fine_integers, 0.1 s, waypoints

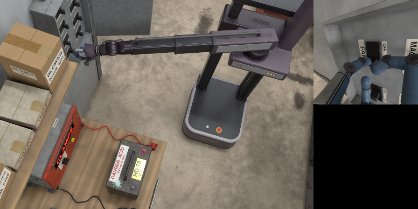R 400 -983 1176, 11 -86 -51, -60 -46 65, 13, tips 0 5 144, 17 9 109, -16 9 108. Camera 1315 -390 2846, -41 -4 -91, -27 96 8
40029,-98255,117603,20514,-6195,4975,1259,0,503,14426,1667,941,10854,-1615,944,10831

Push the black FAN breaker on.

40434,-90327,115935,21786,-4986,4846,1227,0,283,14536,1678,942,10845,-1648,977,10901
